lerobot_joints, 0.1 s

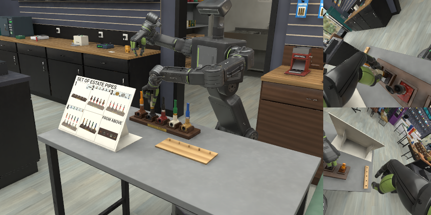R joints 110 72 -70 128 -92 96 -126, 382 -278 352, 0 0 -100, 100 0 0, 6, tips 15 32 124, 15 62 125, 7 44 74, -10 40 66, -21 39 59. L joints 83 21 -91 91 107 -55 -42, 424 -60 117, 1 -3 -100, 23 97 -3, 11, tips 15 -34 124, 24 -59 125, 6 -61 124, -10 -43 56, -22 -42 51. Torso joints 471. Base. Camera 1250 1250 642, -53 -78 -34, -83 56 1
{"right_j1.pos": 109.6, "right_j2.pos": 72.4, "right_j3.pos": -70.0, "right_j4.pos": 127.9, "right_j5.pos": -92.0, "right_j6.pos": 96.0, "right_j7.pos": -125.6, "right_grip.pos": 6, "right_thumb_x.pos": 15.4, "right_thumb_y.pos": 32.0, "right_thumb_z.pos": 124.1, "right_index_x.pos": 15.3, "right_index_y.pos": 62.3, "right_index_z.pos": 125.3, "right_middle_x.pos": 6.6, "right_middle_y.pos": 43.7, "right_middle_z.pos": 74.2, "right_ring_x.pos": -9.6, "right_ring_y.pos": 39.8, "right_ring_z.pos": 66.1, "right_little_x.pos": -21.2, "right_little_y.pos": 39.3, "right_little_z.pos": 59.3, "left_j1.pos": 82.6, "left_j2.pos": 21.1, "left_j3.pos": -90.9, "left_j4.pos": 91.0, "left_j5.pos": 106.7, "left_j6.pos": -54.6, "left_j7.pos": -42.0, "left_grip.pos": 12, "left_thumb_x.pos": 15.1, "left_thumb_y.pos": -33.6, "left_thumb_z.pos": 123.7, "left_index_x.pos": 23.7, "left_index_y.pos": -58.6, "left_index_z.pos": 125.0, "left_middle_x.pos": 6.1, "left_middle_y.pos": -61.1, "left_middle_z.pos": 124.3, "left_ring_x.pos": -10.0, "left_ring_y.pos": -43.0, "left_ring_z.pos": 55.9, "left_little_x.pos": -21.8, "left_little_y.pos": -41.7, "left_little_z.pos": 51.1, "t1.pos": 471.3, "forward.pos": 0.0, "left.pos": 0.0, "turn_left.pos": 0.0}

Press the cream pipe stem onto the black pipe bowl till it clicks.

{"right_j1.pos": 109.7, "right_j2.pos": 72.4, "right_j3.pos": -70.0, "right_j4.pos": 127.9, "right_j5.pos": -92.0, "right_j6.pos": 96.1, "right_j7.pos": -125.5, "right_grip.pos": 6, "right_thumb_x.pos": 15.4, "right_thumb_y.pos": 31.5, "right_thumb_z.pos": 124.0, "right_index_x.pos": 15.3, "right_index_y.pos": 62.5, "right_index_z.pos": 125.5, "right_middle_x.pos": 6.5, "right_middle_y.pos": 43.8, "right_middle_z.pos": 74.4, "right_ring_x.pos": -9.7, "right_ring_y.pos": 39.7, "right_ring_z.pos": 66.0, "right_little_x.pos": -21.4, "right_little_y.pos": 39.7, "right_little_z.pos": 58.9, "left_j1.pos": 83.1, "left_j2.pos": 21.2, "left_j3.pos": -90.7, "left_j4.pos": 91.4, "left_j5.pos": 106.8, "left_j6.pos": -55.0, "left_j7.pos": -41.4, "left_grip.pos": 0, "left_thumb_x.pos": 16.8, "left_thumb_y.pos": -51.3, "left_thumb_z.pos": 117.8, "left_index_x.pos": 22.4, "left_index_y.pos": -51.7, "left_index_z.pos": 122.9, "left_middle_x.pos": 5.8, "left_middle_y.pos": -51.0, "left_middle_z.pos": 120.3, "left_ring_x.pos": -10.1, "left_ring_y.pos": -43.3, "left_ring_z.pos": 55.8, "left_little_x.pos": -21.3, "left_little_y.pos": -41.3, "left_little_z.pos": 51.4, "t1.pos": 471.2, "forward.pos": 0.0, "left.pos": -0.2, "turn_left.pos": 0.0}
